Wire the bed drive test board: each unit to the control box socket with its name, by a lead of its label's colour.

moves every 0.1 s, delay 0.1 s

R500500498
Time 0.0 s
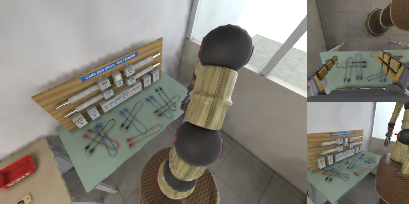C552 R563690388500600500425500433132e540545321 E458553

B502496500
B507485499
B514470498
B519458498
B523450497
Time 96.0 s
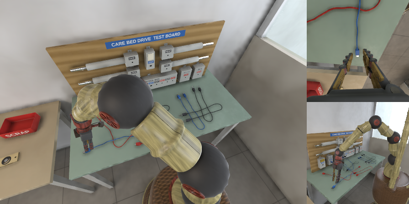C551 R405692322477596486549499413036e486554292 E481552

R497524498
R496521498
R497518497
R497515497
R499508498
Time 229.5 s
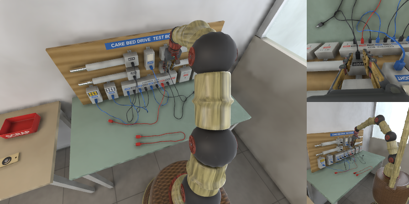C552 R526648441492596526405500470036e536549324 E481552

R524481488499509500500
R534489489500514500500
R542494490500517500500
R547503491500518500500
R548511493500519500500
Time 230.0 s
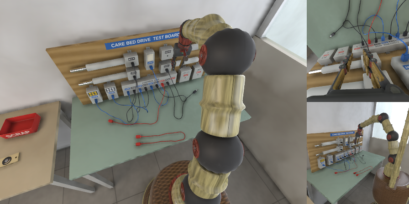C551 R542641435497596526400499491036e540544317 E481552

R547519495500519499500
R545524496500519499500
R542530497499519499500
R539533497500519500500
R536537497500519500500
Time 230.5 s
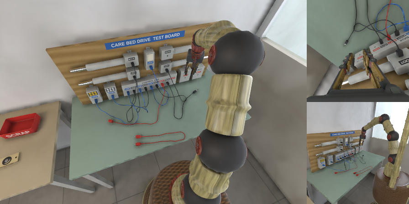C551 R565652434506597525403499525036e546546319 E481552

R533540497500519499500
R530539499500519499500
R528532501501519499500
R523515505501516499500
R518499509500512499500
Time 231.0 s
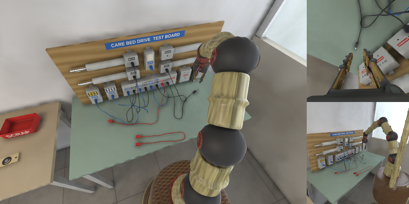C551 R580669433513597522415499553036e552554327 E481552

R513498511500508499500
R510510509500505500500
R506513505
R502505502
hold
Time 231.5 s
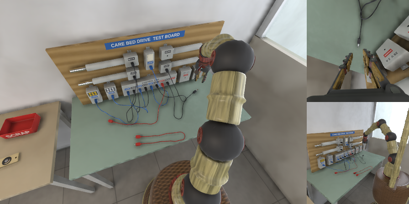C552 R587672438516597520423500564036e555559333 E481552

hold
hold
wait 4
R499499498
hold
hold
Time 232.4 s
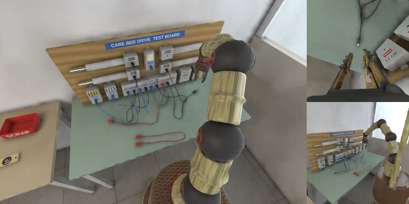C551 R587672438516597520423500564036e555559333 E481552

hold
R494512497500505500500
R489524495500509500500
R485533493500511500500
R486531493501510500500
R490528493500508500500
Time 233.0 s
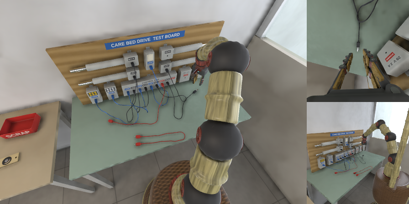C551 R583680437518597518430500571036e553561335 E481552

R494524496500506500500
R498521500
R501520501
R502514501
hold
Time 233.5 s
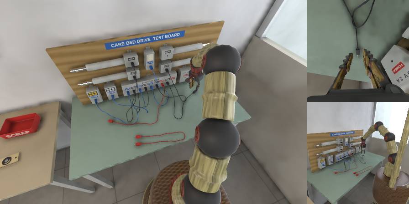C551 R581692436520597516436500577036e552566339 E481552

hold
hold
hold
R502510500
R505519502
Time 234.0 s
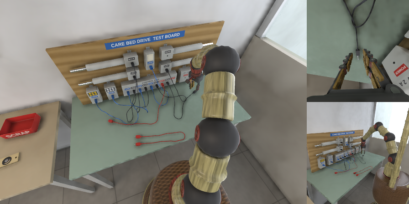C551 R581694436520597517436500577036e552567340 E481552

R505524503
R504519504501500499500
R503517502
R502515501
R502509500
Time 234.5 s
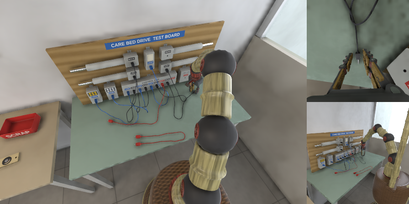C551 R584704438520596517437500577036e554573344 E481552

hold
hold
R499500499500500500464
hold
hold
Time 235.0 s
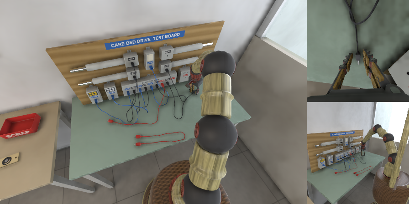C551 R584705438520596517436500577036e554574345 E481552

hold
hold
hold
hold
hold
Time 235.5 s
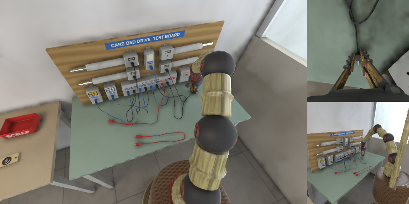C551 R584705438520596517436500577018e554574345 E481552

hold
hold
hold
hold
R495485494500499500500
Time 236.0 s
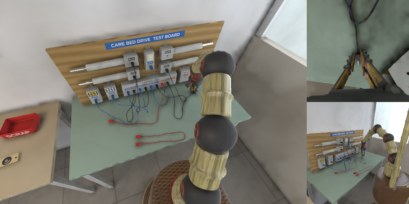C551 R584705438520596517436500577017e554574345 E481552

R490470490500498500500
R489459487500495500500
R491462485499491500500
R493459484500487500500
R492454483500484500500
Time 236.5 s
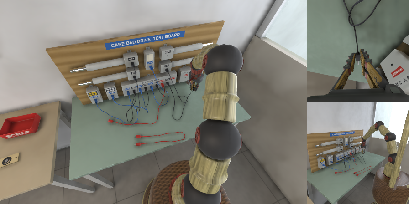C551 R580692434519596518431500572017e552564337 E481552

R490450481500481501500
R488450480499480501500
R486450480499480500500
R483450480499480500500
R481451480499480500500
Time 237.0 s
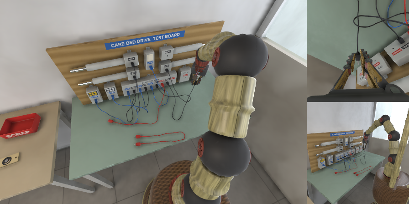C551 R574665424512596525410500544017e550548319 E481552

R480451480499480500500
R478453481499480500500
R475454482499480501500
R471457485499480501500
R467460487499479501500
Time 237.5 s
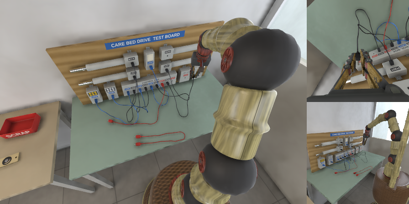C551 R563640415503596527400500510017e546538301 E481552

R462464491500479500500
R458466495500480500500
R455473504499482501500
R456480515499485501500
R462493528500490501500
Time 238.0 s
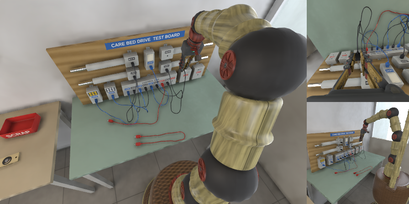C551 R545624413495596526402500479017e541534294 E481552

R469502535
R477507535501498501500
R484508530
R492506517
R498502506
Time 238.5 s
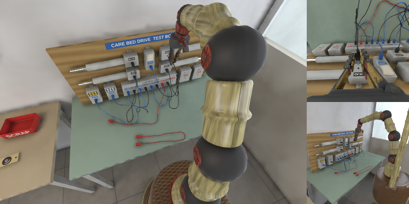C551 R530624429492597525405500469017e538539308 E481552

hold
R501500499500500500500
hold
hold
hold
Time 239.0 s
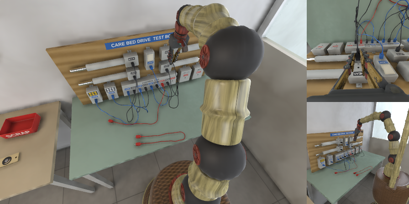C551 R530625430491596525405500469017e538540310 E481552

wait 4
R501500499
hold
hold
hold
R498501505501500500500
R497502511
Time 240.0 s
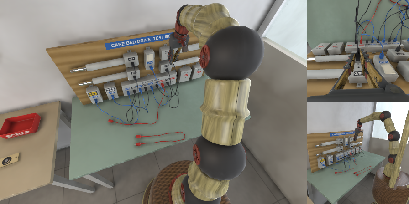C551 R530625430491596525405500469017e538540310 E481552

R496502512501499500500
R496501510
R496499511
R495499513
R495501516
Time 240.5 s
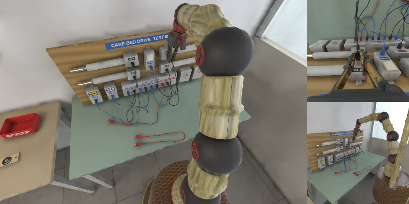C551 R528625437491596526405500468017e537543315 E481552

R495501516
R495501516
R494501516
R496501512
R497501511
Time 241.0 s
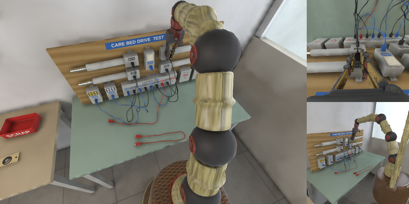C551 R525625443492597523405499468017e536547324 E481552

R499501506
R500501501
R501501500
hold
hold
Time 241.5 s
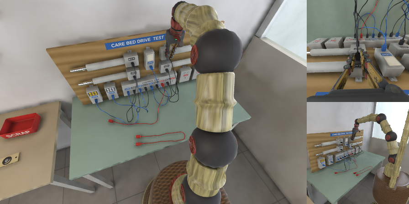C551 R526625442492597525405500468017e536546322 E481552

hold
hold
R500500500502500500519
R501500499
hold
R501500499
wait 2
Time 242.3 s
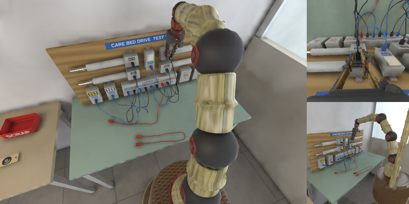C551 R526625442492596526405500468027e536546320 E481552

hold
hold
R503486491499500500500
R506473481498498500500
R513469463499493500500
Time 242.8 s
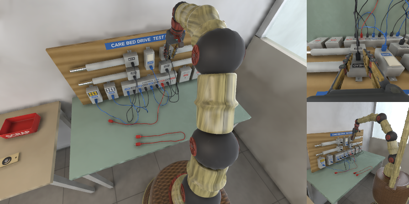C552 R526624441492596526405500468036e537545319 E481552

R517481447500487500500
R518494435500483500500
R514505432499482500500
R509518433499482500500e504482451
R504526434499482500500
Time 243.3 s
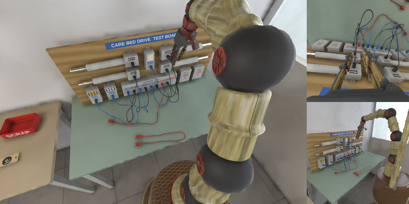C551 R533615415486596524414500448036e540534296 E481552

R499532436499482499500
R493536439499482499500
R484539444499482500500
R477542448498482500500
R470544453498482500500
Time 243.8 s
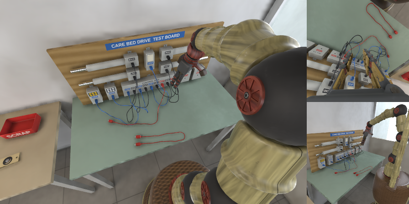C551 R531632384480596519435501424036e540530274 E481552

R465544457499482500500
R462544460499482500500
R462544461500483500500
R461545463500483501500
R460545464500482501500
